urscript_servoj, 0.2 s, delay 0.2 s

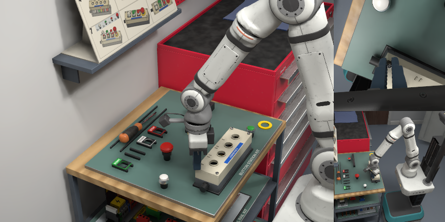R joints -4 15 134 0 31 152, 425 24 889, 1 0 -100, 53 -85 1, 7. Torso joints 462. Base. Camera -116 1024 1799, 45 -71 -54, -85 -52 -3
servoj([-0.0691, 0.2598, 2.3346, -0.0085, 0.5409, 2.6583])
rq_move(238)
set_torso([0.462])
set_base([0.000, 0.000, 0.0000])

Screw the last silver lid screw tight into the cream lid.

servoj([-0.0692, 0.2601, 2.3347, -0.0086, 0.5401, 2.6613])
rq_move(204)
